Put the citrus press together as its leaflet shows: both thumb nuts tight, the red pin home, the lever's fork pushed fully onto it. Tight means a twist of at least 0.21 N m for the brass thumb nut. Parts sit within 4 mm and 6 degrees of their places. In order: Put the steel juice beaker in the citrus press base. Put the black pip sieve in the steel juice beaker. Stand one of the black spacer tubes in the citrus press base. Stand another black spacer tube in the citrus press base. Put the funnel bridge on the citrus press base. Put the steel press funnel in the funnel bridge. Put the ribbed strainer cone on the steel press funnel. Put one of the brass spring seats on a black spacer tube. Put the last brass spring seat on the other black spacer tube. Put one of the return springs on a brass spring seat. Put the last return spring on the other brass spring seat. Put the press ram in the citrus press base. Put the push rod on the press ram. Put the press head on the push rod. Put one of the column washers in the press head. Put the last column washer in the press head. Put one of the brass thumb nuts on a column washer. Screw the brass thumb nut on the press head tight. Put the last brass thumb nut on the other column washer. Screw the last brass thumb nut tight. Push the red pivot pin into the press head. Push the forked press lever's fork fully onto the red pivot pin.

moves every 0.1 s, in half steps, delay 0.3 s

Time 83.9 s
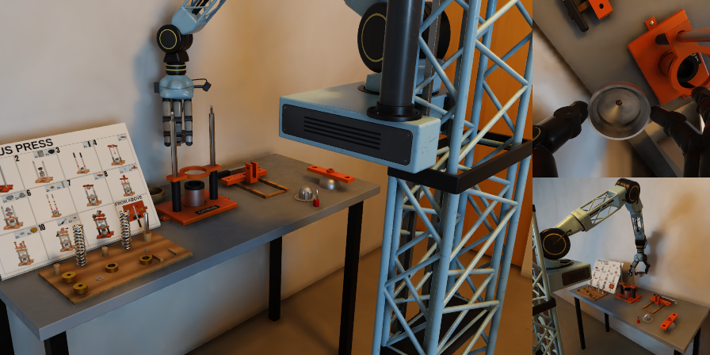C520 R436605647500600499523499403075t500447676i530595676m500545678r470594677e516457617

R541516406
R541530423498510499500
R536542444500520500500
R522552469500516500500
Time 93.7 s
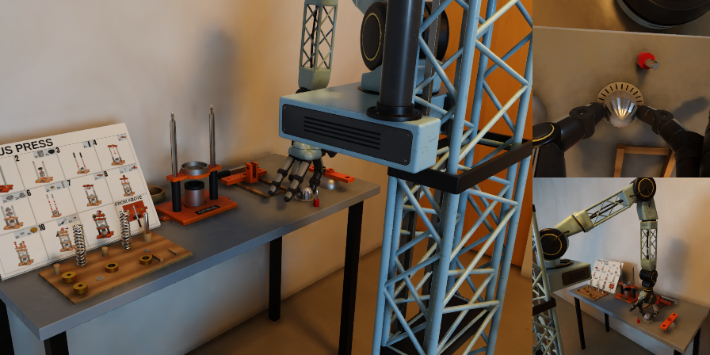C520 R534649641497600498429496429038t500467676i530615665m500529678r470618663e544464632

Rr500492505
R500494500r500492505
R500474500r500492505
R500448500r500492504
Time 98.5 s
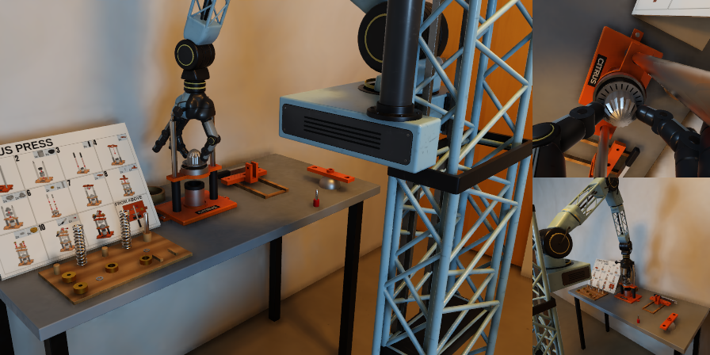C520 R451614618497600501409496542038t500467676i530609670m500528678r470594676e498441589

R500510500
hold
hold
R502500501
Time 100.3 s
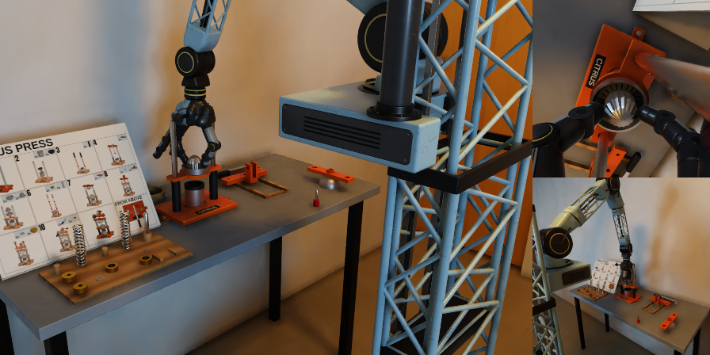C520 R451618618497600501409496542041t500467675i530609670m500531678r470594676e496444590

R500470500
R501442498t500497501
R501430498t500499500i500504497m500502500r500509496
R500438500t500502500i500508494r500517491
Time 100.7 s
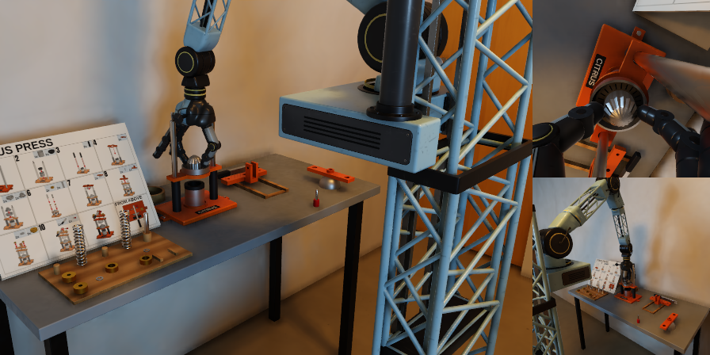C520 R451617618497600501409496542041t500466676i530609670m500530678r470594676e497444590

R497464500i500512491r500517491
R499486502r500516489
Ri500508493r500515489
Ri500505495r500512491
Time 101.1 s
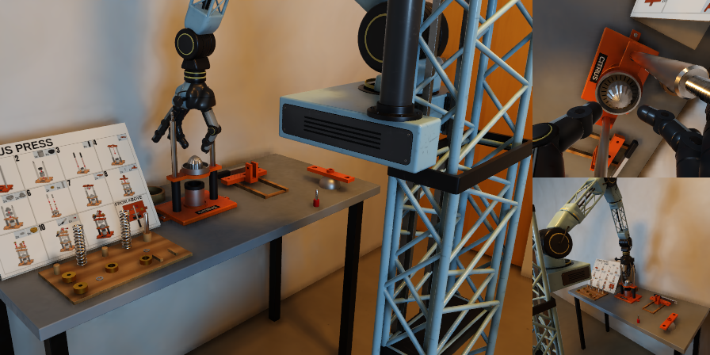C520 R451605618496600502409496542044t500464676i530611668m500531678r470602673e503435585

Rt500499500i500504496
Rt500492503m500508502r500502498
Rt500473506m500527505
Rt500454503m500544503r500502498
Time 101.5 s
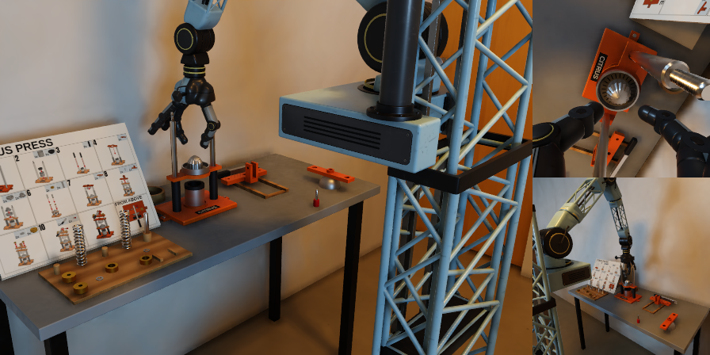C520 R451603618497600501409496542043t500466676i530622659m500532679r470622659e504434585

Rt500450497m500544498r500504496
Rt500466495m500534494
Rt500482495m500519495
Rt500490497
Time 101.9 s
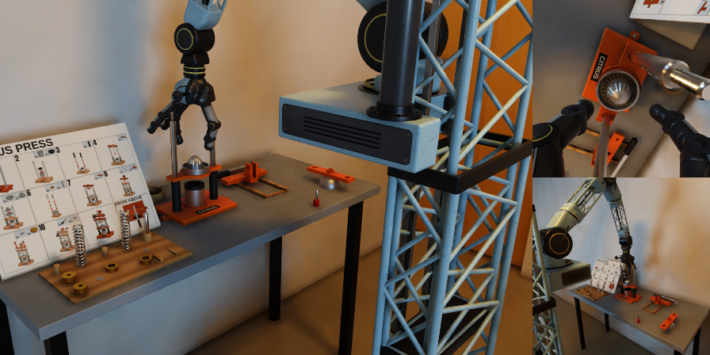C520 R451603618497600501409496542089t500444682i530624657m500556684r470621660e504434585

Rt500493498
R500494500t500498499m500498500r500503497
R500468500t500505499m500494500
R501436498t500509500m500491500
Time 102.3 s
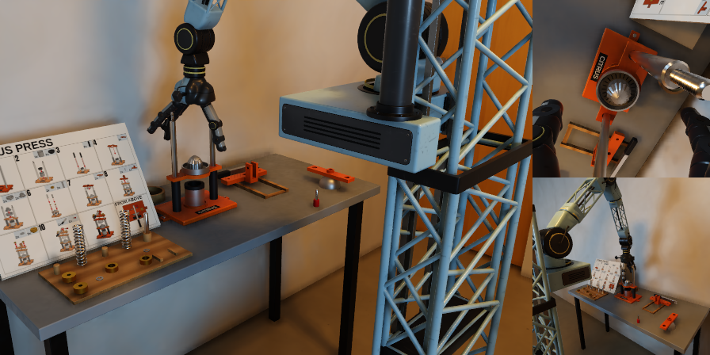C520 R451603618497600501409496542153t500411677i530624657m500590678r470622660e504434585

R501408496500498500500t500510499m500490500
R499396487498492499500t500510500m500490500
R495406459500474497500t500509500m500490500
R494426429500454497500t500508500m500489500
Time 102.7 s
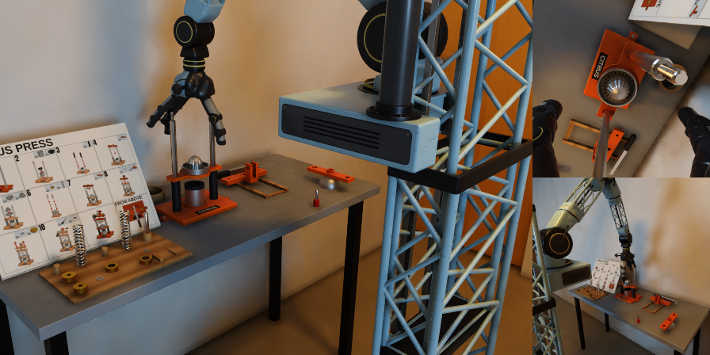C520 R451596618496600502409496542148t500413676i530624657m500584678r470621660e507430582

R492452405500438497500t500506500m500489500
R489474396500430497500t500506499m500489499
R488490390500426497500t500507499m500489499
R485498388500426497500t500508499m500489500
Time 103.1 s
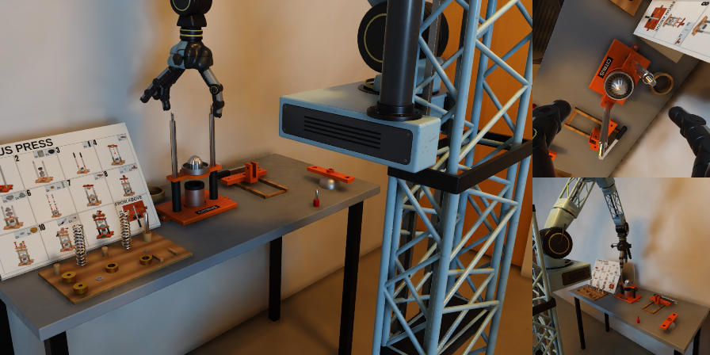C520 R450577610497600501403497524124t500424677i530624657m500571678r470621660e518419572

R484500389501424496500t500508500m500489501
R480502392501424496500t500509500m500488500
R477500395500424497500t500509500m500488494
R475500398500422497500t500509500m500488489
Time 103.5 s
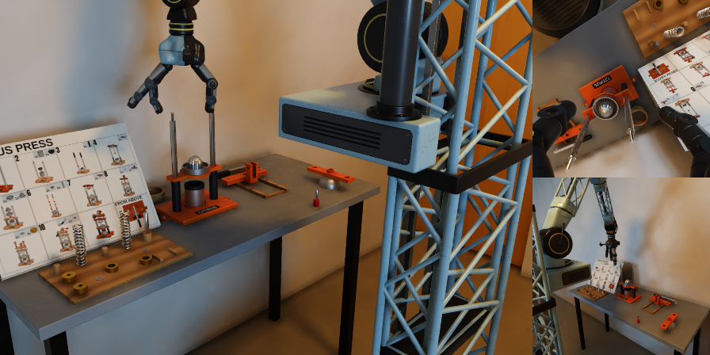C520 R448573587498600500404498471103t500431676i530624657m500558678r470621660e521415566

R472500403501422498500t500509500m500489486
R466504404501424498500t500509500m500490487
R464516407501426498500t500509498m500491492
R465534413501428498500t500510493m500497496
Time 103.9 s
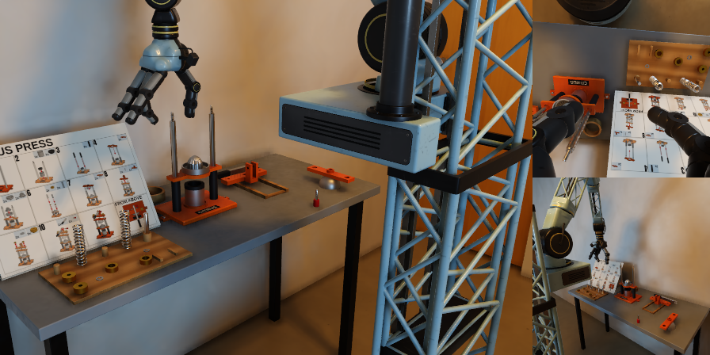C520 R443573564501600501437501423078t500441676i530624657m500542673r470621660e517415562

R471562427500438500500t500511488m500497499
R478584442500452503500t500511485
R485600462500468503500t500511487
R490606476499480502500t500508495
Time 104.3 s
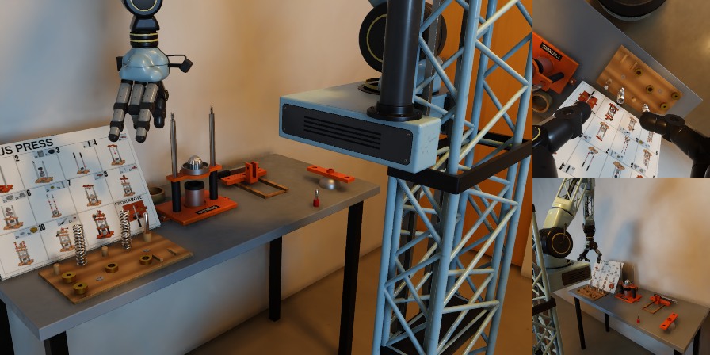C520 R435577544501600503488503401057t500451674i530624657m500531660r470621660e508419561

R495610489499490502500t500498504i500498502m500496499r500502498
R500610497t500495504i500501500m500499500r500504497
R500610500t500499498m500501500
R500610503t500504496m500502501
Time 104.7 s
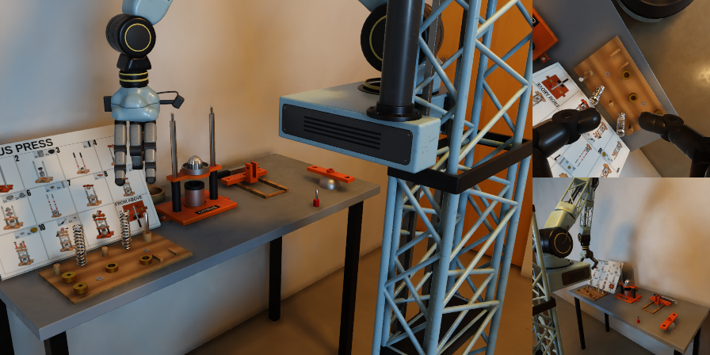C520 R431597535500600503516503401041t500465658i530624657m500530660r470621660e490432561

R502612504
R500608503t500504498
R500590503
R500568503t500502500
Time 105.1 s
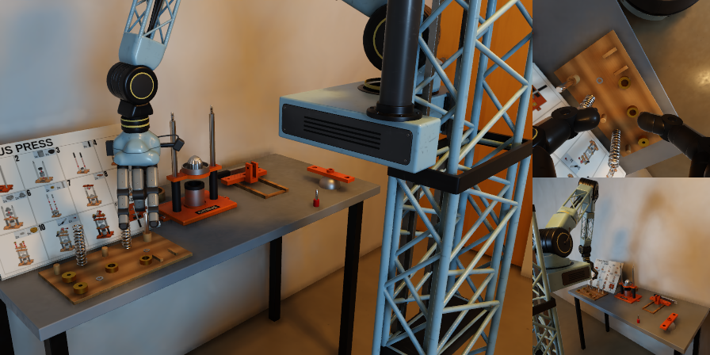C520 R431621534500600503518503402042t500464659i530625657m500529660r470624658e474447556

R502536504
R500512503
R500500503502500501500
R502498501
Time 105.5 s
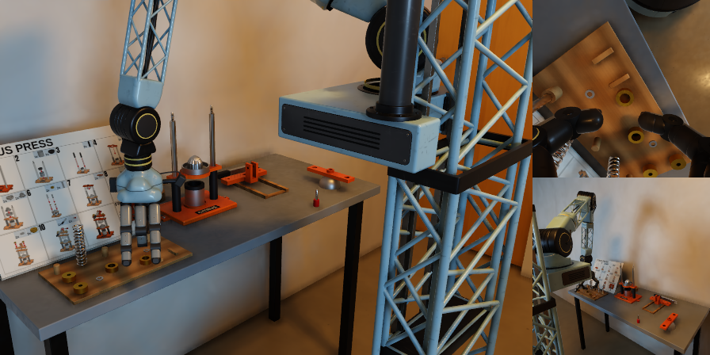C520 R431641534500600503518503402039t500467658i530625657m500530660r470625657e462461549

R500498500
hold
hold
R501522496
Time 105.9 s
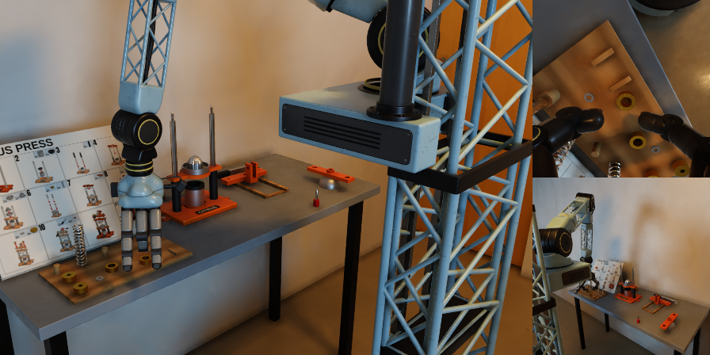C520 R431642534499600504518504402039t500468658i530625657m500530660r470625657e461462547

R501544491
R501550491
R500540497
R500528500
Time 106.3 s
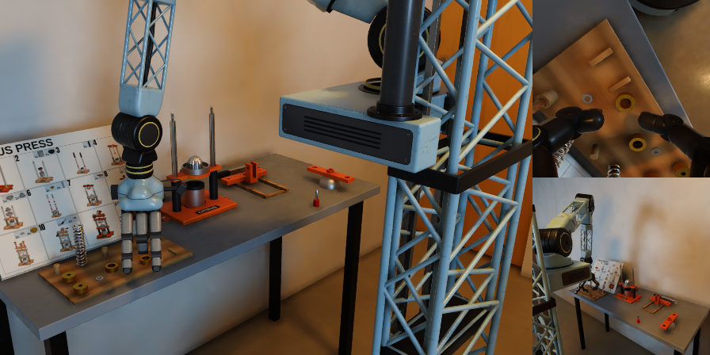C520 R432645534499600503518503402039t500468658i530625657m500530660r470625657e460463546

R502520501
R501512498
hold
hold
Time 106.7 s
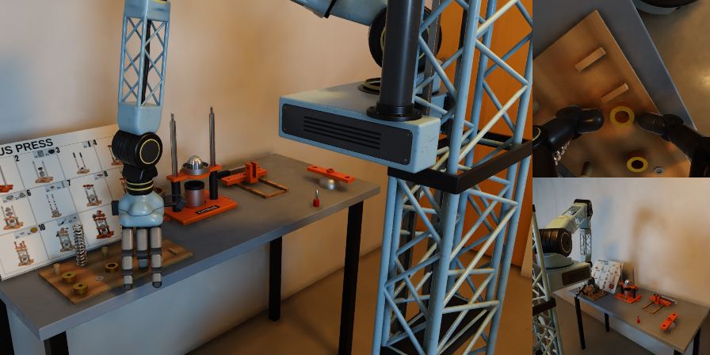C520 R432654533500600504518504402039t500468658i530625657m500530660r470625657e456471541

Rt500503500m500498501
Rt500507500m500494501
Rt500510500m500491501
Rt500511500m500489501
Rt500506500m500498501
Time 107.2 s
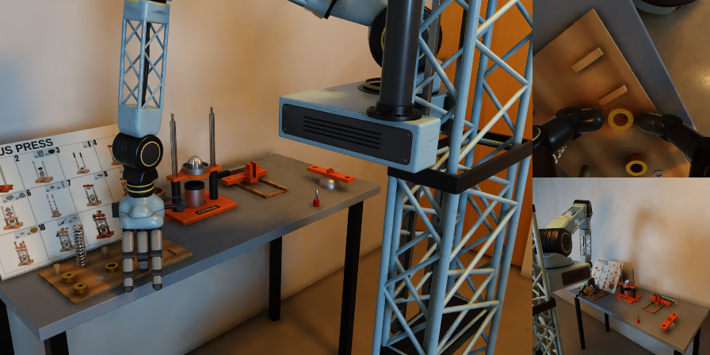C520 R432654533499600503518503402037t500468658i530625657m500528659r470625657e455472540

Rt500497498i500498502m500499499r500498501
Rt500498497i500493506m500496497r500493506
Rr500493506
Rt500503499i500492506m500494499r500492506
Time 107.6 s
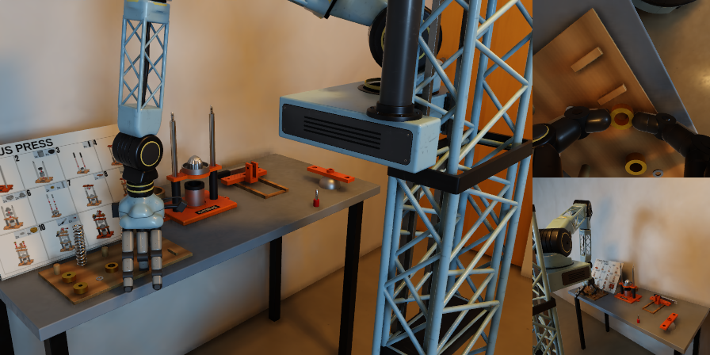C520 R432654532499600503518503402023t500476659i530625657m500522660r470625657e455471540

Ri500492506m500496500r500492506
Ri500492506r500492506
Rt500504499i500492505m500496499r500492505
Ri500492505m500495499r500492505
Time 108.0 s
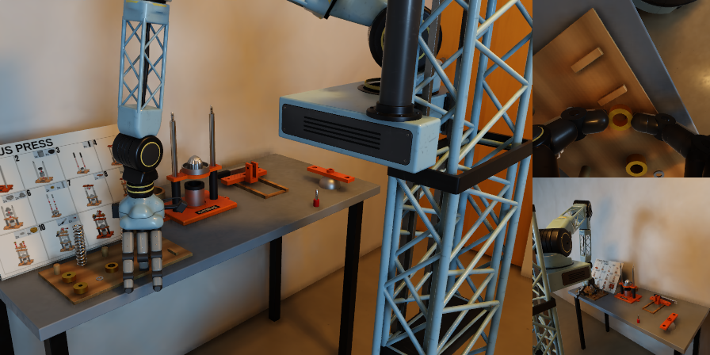C520 R432655533499600503518504402024t500474657i530618663m500521658r470617663e455472540

R500494503i500492505r500492505
R500480503i500492505r500492505
R500464500i500492504r500492505
R501448498r500492505
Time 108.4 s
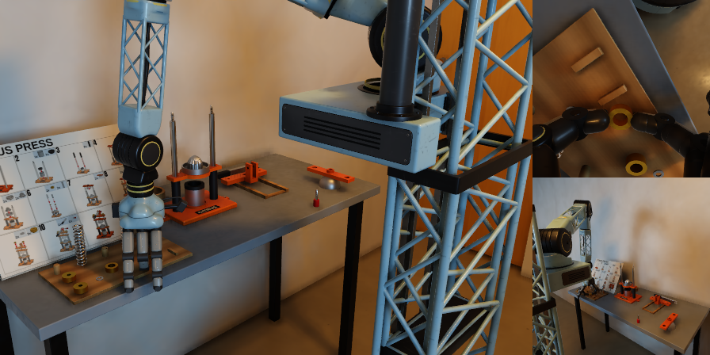C520 R432654532499600503518503402023t500475658i530608669m500521659r470612667e455472540

R500428500i500496502r500491504
R502406501i500496502
R502392501
R500388500m500494497r500498501
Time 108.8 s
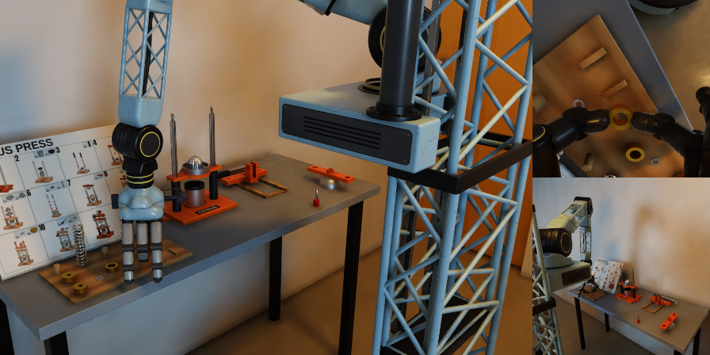C520 R432647533499600504518504402023t500475658i530599675m500521660r470603672e458465543

R500388500
R502388501
R501388506
R502390514
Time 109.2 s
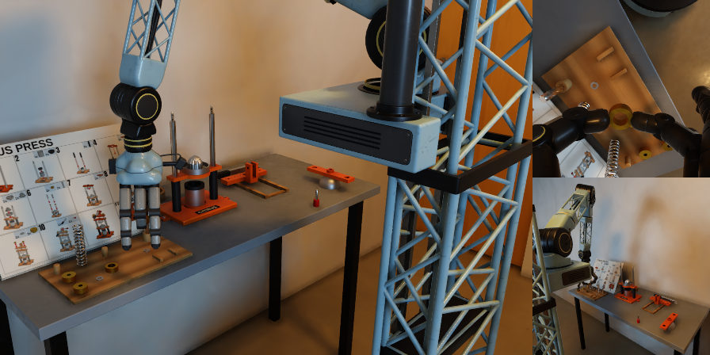C520 R432625533499600504518504402023t500475658i530595676m500521660r470596675e471449551

R503394527498498499500
R503398540498494499500
R507408559500492497500
R507422579500492497500
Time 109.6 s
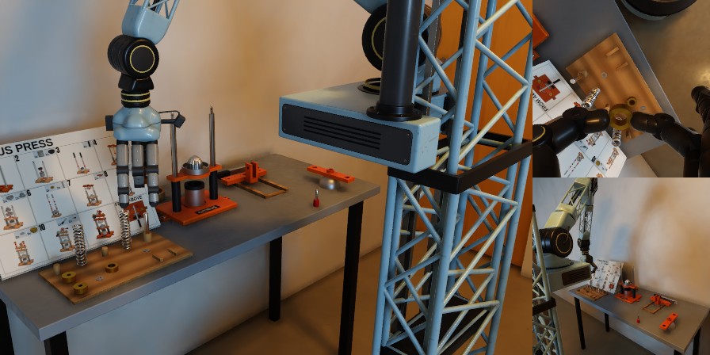C520 R432601534499600504518504402023t500475658i530595676m500521659r470595676e487433558

R508440592498492499500
R509458603498490499500
R510476609500490500500
R509488613500490500500
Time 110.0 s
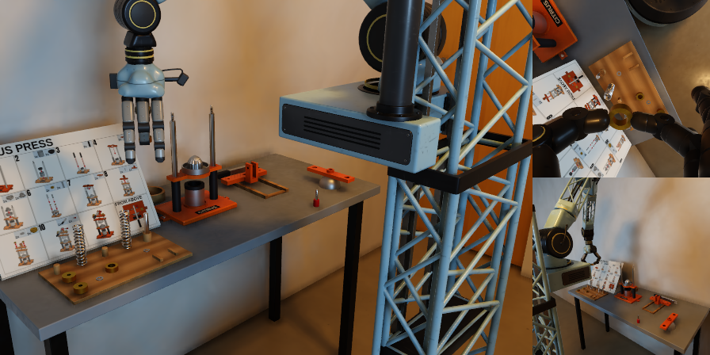C520 R433582546499600504523504403023t500475658i530595676m500521659r470595676e505423566

R509496613500488500500
R511500614501488498500
R512502613501490498500
R511500611502490501500
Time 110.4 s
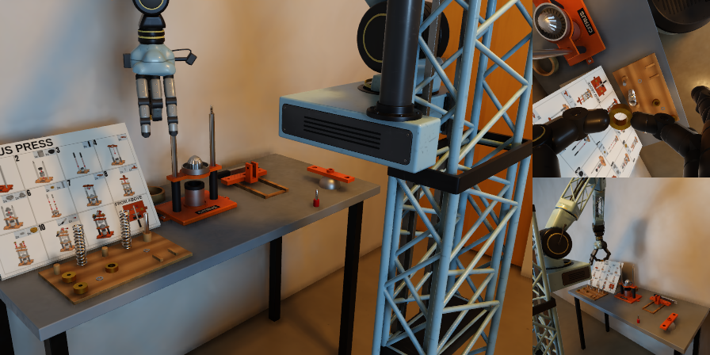C520 R435575569499600503530503405023t500475658i530595676m500521659r470595676e516422577

R510498601502490501500
R509498583502492501500
R504500552502494501500
R502500521
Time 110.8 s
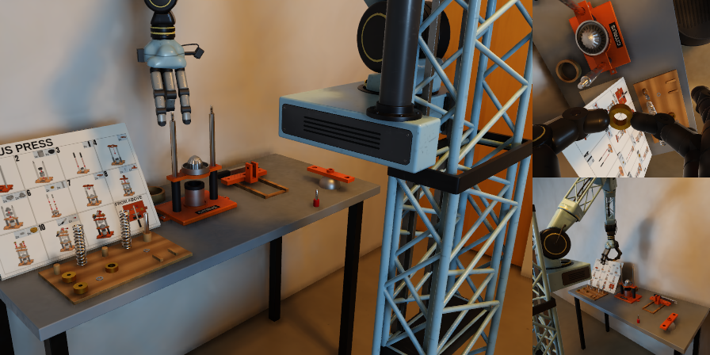C520 R438575593499600503538503408023t500475658i530595676m500521659r470595676e523426589

hold
hold
hold
R503516502
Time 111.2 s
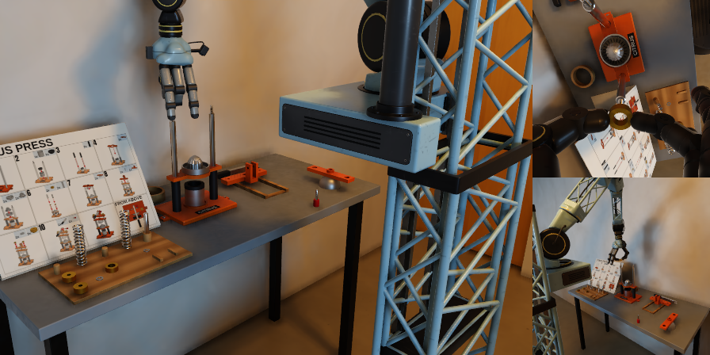C520 R439575605498600503543503410023t500475658i530595676m500521659r470595676e526428595

R506530502
R504534501
R500530500
R500528497
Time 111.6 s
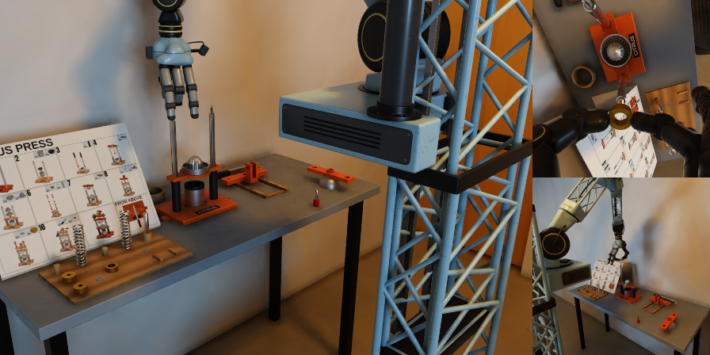C520 R439576605498600503543504410023t500475658i530595676m500521659r470595676e526428595

R500532500
R502536501t500503499m500497499
R502540501499500504500m500498500
R502536501493500517500t500500501i500530480m500502503r500530481
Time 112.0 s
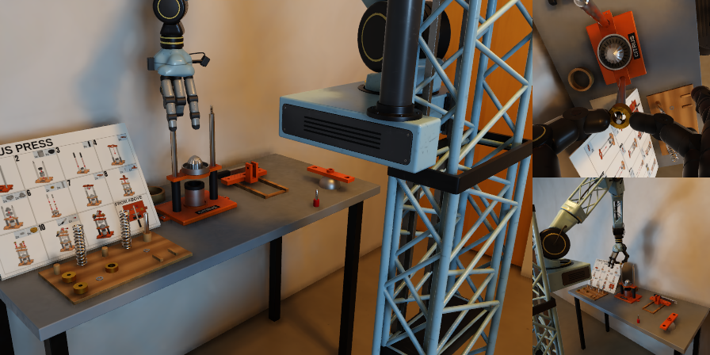C520 R440583605498600503543504410018t500476657i530595676m500517658r470595676e522432597

R506526502489500529500t500502501m500503503
R508518503487502535500t500501500i500523484m500501501r500523484
R506516502487502538500t500504499i500502499m500495498r500502498
R503518502487500538500i500492506r500493506
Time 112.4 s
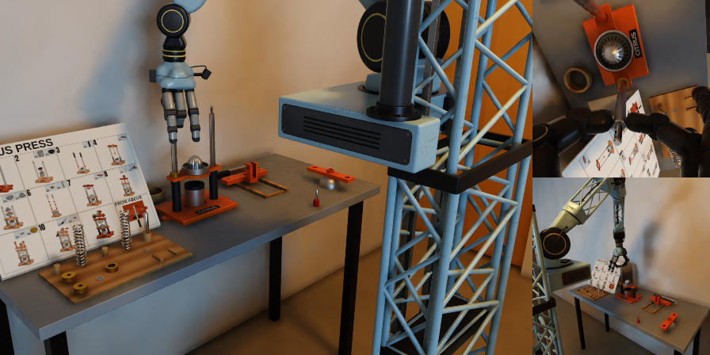C520 R440591605494600501543504410014t500478657i530600674m500515658r470601674e521435601

R505514504489500529500i500492506m500495498r500492506
R503506502494500515500t500503499i500492506m500496499r500494504
Ri500492505r500495504
Rt500502500i500492505r500492505
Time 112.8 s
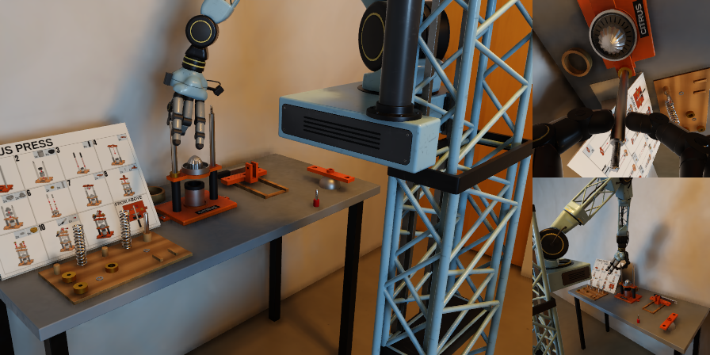C520 R440595605469595493540506409010t500481657i530619662m500514658r470617664e533438610

R500500500i500493504
Rt500501500i500501500m500498500r500498501
Rt500499500i500505497m500500499r500505497
Rm500501500
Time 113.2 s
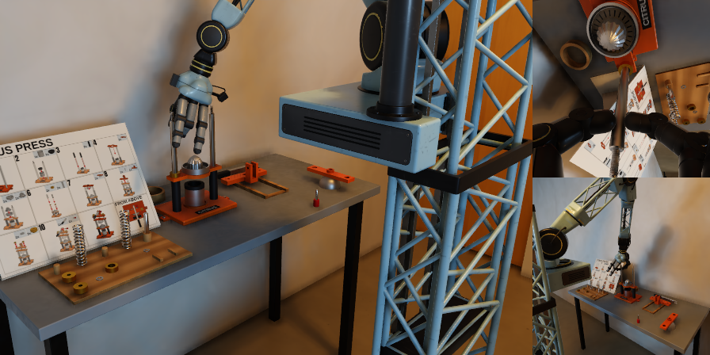C520 R440596606462592490540507409009t500482657i530609669m500514659r470610669e537440613

Rt500498500i500503498
Rm500502500
Rt500496500i500504497m500505500r500504497
Rt500493500i500508494m500509501r500508494
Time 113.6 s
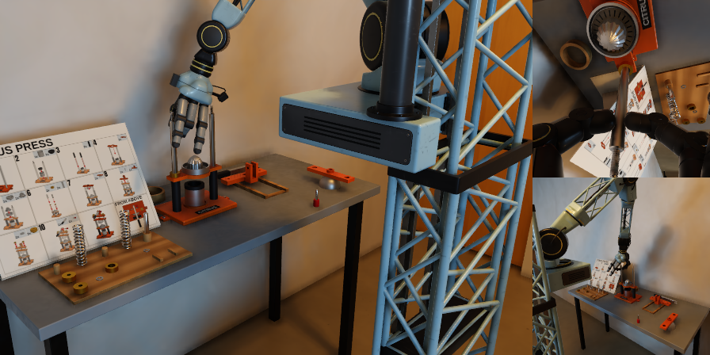C520 R441596606462592490540507409010t500481657i530611668m500514659r470610668e537440613

Rt500491501i500509493m500511501r500508493
Ri500508493r500508493
Ri500505495
Rt500498500i500504497r500507494
hold
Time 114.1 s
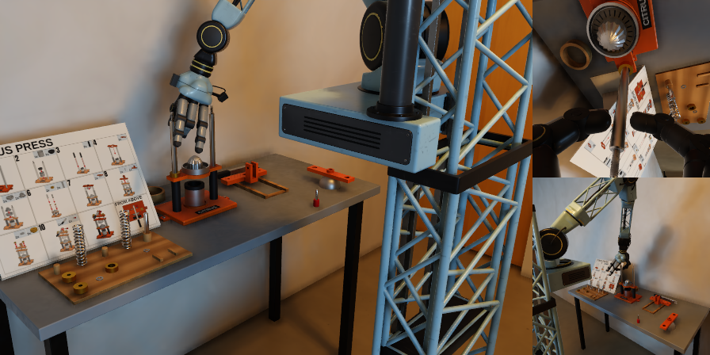C520 R440596606462592490540507409024t500475657i530619662m500522659r470618663e537440613

hold
Rr500505496
hold
Rr500502498
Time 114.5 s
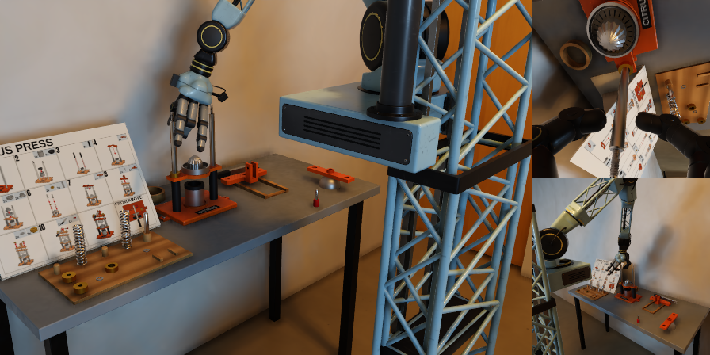C520 R440596606462592490540507409033t500471658i530625657m500527660r470620661e537440613

hold
hold
hold
hold
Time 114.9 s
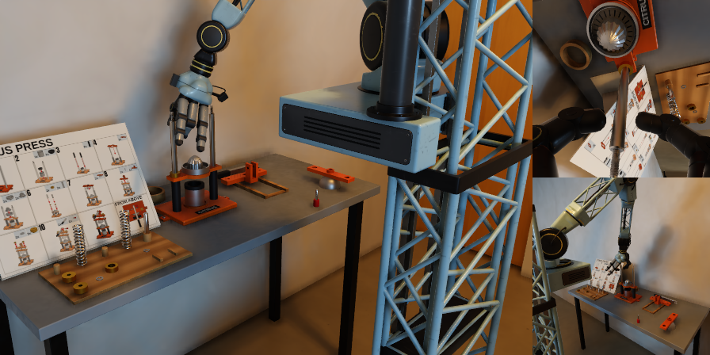C520 R440596606462592490540507409033t500471658i530625657m500527660r470625657e537440613

hold
R500468500503500490500t500498500m500503500
R498436499506498482500
R497414498508498476500
R494416491507500473500
R484444461505502476500
R474478424503506482500
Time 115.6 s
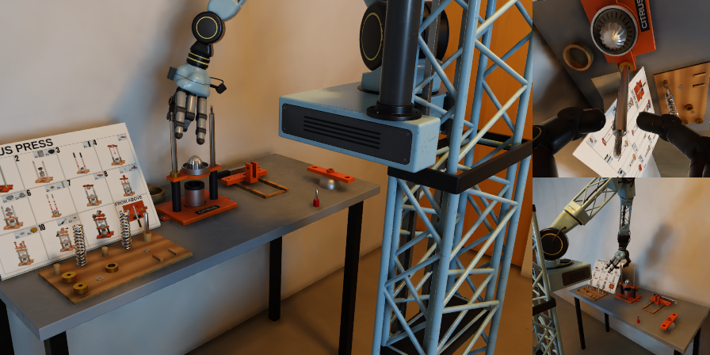C520 R440590606468594492541506409036t500470658i530625657m500528660r470625657e538436610

R467506402504508488500
R466520397503508492500
R468524395502510494500
R469524393500510493500
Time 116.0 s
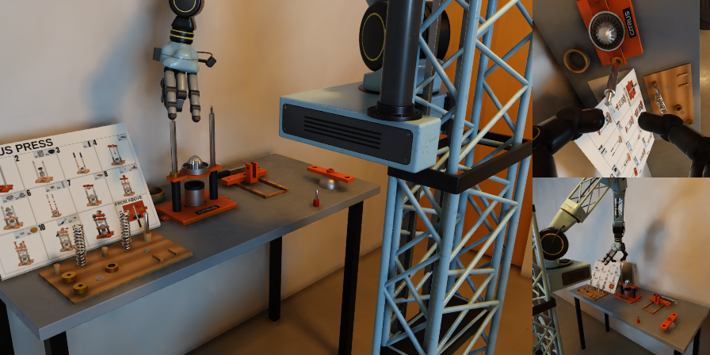C520 R438578598483599496540503408038t500469658i530625657m500529660r470625657e532429599

R469524393500508493500
R467526395500508493500
R467528395500510493500
R466530397500510493500
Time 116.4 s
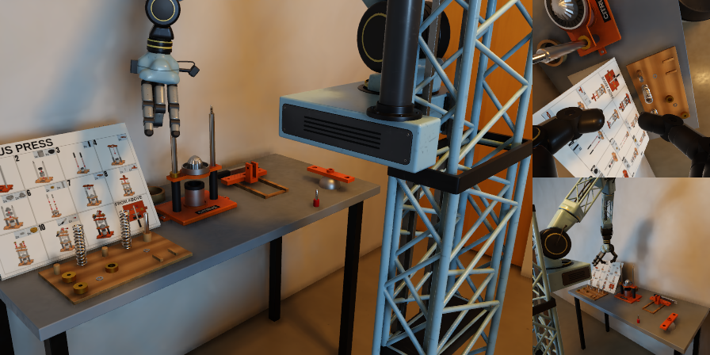C520 R431583575489599498533502406038t500469658i530625657m500529660r470625657e516428586

R468536401501508496500
R470542402501508496500
R472552406499508494500
R473562411499508494500
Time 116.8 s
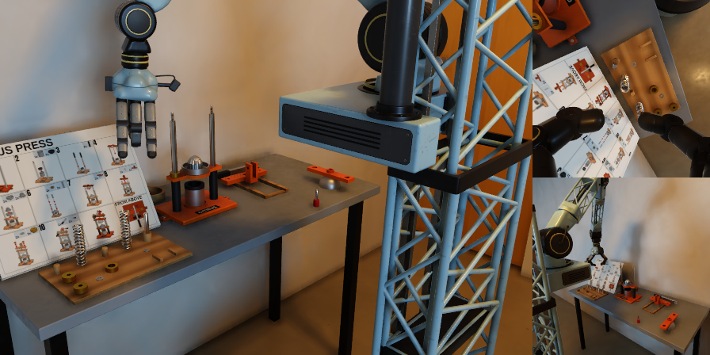C520 R423589553494600500526501403038t500469658i530625657m500529660r470625657e499431575

R475576425501506496500
R480586439500504497500
R488598459
R496606482500502500500
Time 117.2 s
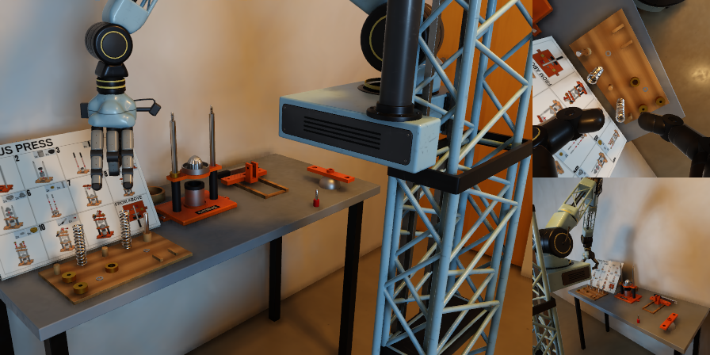C520 R417600533498600500520500402038t500469658i530625657m500530660r470625657e483440564

R499610494
R499608502
R500592503
R500568503
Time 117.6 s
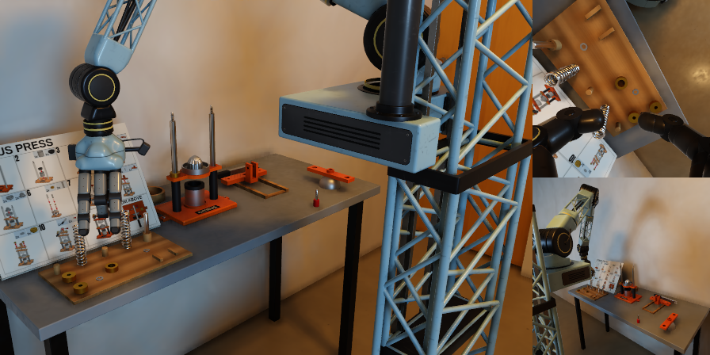C520 R414621523501600500518500402038t500469658i530625657m500530660r470625657e468454556

R502536501
hold
hold
hold
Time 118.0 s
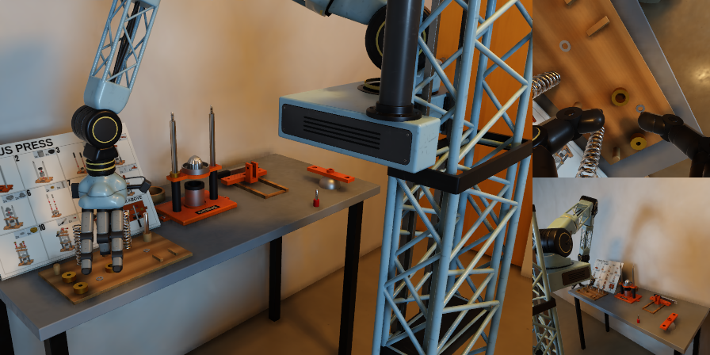C520 R414641523501600500517500402038t500469658i530625657m500530660r470625657e459468552

R500524503
R499546504
R500550503
R500540500
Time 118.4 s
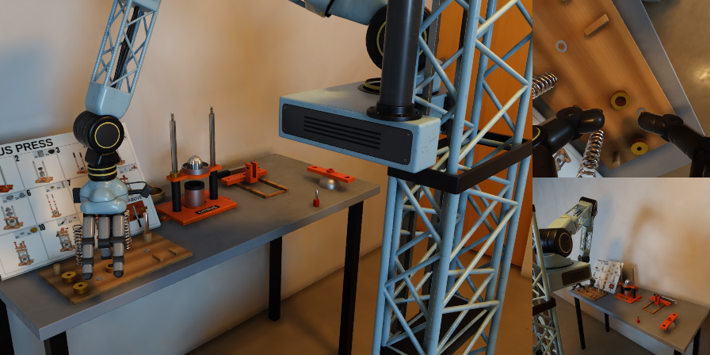C520 R414642523500600500518500402038t500469658i530625657m500530660r470625657e458469551

R500528500
R500520500
R502510501
hold
